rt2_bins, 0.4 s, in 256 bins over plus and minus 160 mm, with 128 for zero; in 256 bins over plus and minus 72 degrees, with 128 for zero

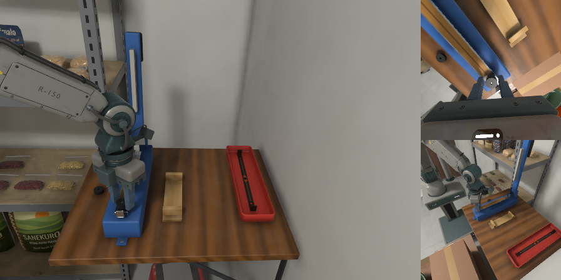R 514 205 89, 0 0 -100, 82 -57 0, 33. Base. Camera 636 -307 575, 12 84 -53, 99 -10 7

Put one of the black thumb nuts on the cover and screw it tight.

0 126 128 128 129 128 211 179 128 128 128
